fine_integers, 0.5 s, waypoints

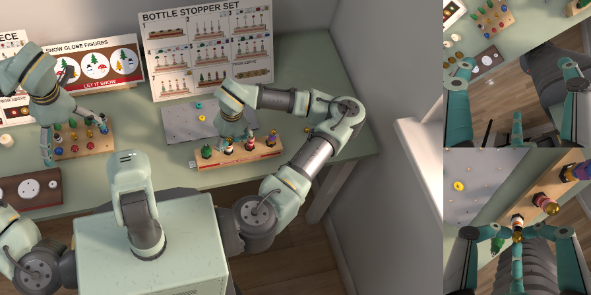R 390 -256 114, 0 0 -100, -97 -26 0, 19, tips 0 -17 132, 15 8 132, -15 8 132. L 351 153 375, 0 0 -100, 0 -100 0, 142, tips 0 82 147, 71 -41 147, -71 -41 147. Base. Camera -248 -54 1315, 45 -13 -88, -22 -98 3
38980,-25615,11394,24892,-19122,-13,1853,0,-1745,13194,1519,786,13200,-1510,834,13242,35122,15271,37543,-31407,-4,29,14210,0,8202,14656,7110,-4105,14653,-7108,-4105,14653,0,0,0

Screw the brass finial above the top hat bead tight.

38997,-25652,11438,31467,672,-1,1914,0,-1722,13177,1566,782,13193,-1496,809,13219,35108,15272,37550,-31411,-5,28,14210,0,8202,14656,7110,-4105,14652,-7108,-4105,14653,10,2,0
